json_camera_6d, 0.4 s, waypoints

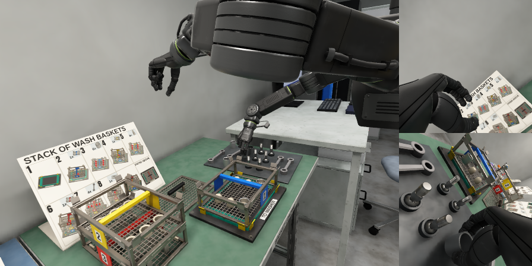R 223 92 1119, -11 91 40, -44 32 -84, 27, tips 12 18 104, 20 58 106, 5 57 105, -8 34 52, -18 33 47. L -100 -122 630, -23 83 51, 77 47 -43, 26, tips 13 -20 104, 20 -58 105, 6 -59 105, -9 -34 56, -18 -33 50. Base. Camera 502, -8 -95 -31
{"right": {"position": [0.223, 0.092, 1.119], "rotation": [0.893, 0.271, -0.360, -0.436, 0.317, -0.843], "gripper": 0.027, "thumb": [0.012, 0.018, 0.104], "index": [0.020, 0.058, 0.106], "middle": [0.005, 0.057, 0.105], "ring": [-0.008, 0.034, 0.052], "little": [-0.018, 0.033, 0.047]}, "left": {"position": [-0.100, -0.122, 0.630], "rotation": [0.594, -0.293, 0.749, 0.771, 0.472, -0.427], "gripper": 0.026, "thumb": [0.013, -0.020, 0.104], "index": [0.020, -0.058, 0.105], "middle": [0.006, -0.059, 0.105], "ring": [-0.009, -0.034, 0.056], "little": [-0.018, -0.033, 0.050]}, "base": [0.000, 0.000, 0.000]}

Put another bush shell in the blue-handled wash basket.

{"right": {"position": [0.203, 0.032, 1.046], "rotation": [0.916, 0.254, -0.311, -0.384, 0.322, -0.865], "gripper": 0.012, "thumb": [0.014, 0.033, 0.101], "index": [0.019, 0.049, 0.104], "middle": [0.005, 0.051, 0.103], "ring": [-0.008, 0.034, 0.050], "little": [-0.018, 0.034, 0.044]}, "left": {"position": [-0.100, -0.122, 0.630], "rotation": [0.594, -0.293, 0.749, 0.771, 0.472, -0.427], "gripper": 0.026, "thumb": [0.013, -0.020, 0.104], "index": [0.020, -0.058, 0.105], "middle": [0.005, -0.058, 0.105], "ring": [-0.009, -0.034, 0.057], "little": [-0.018, -0.033, 0.050]}, "base": [0.000, 0.000, 0.000]}
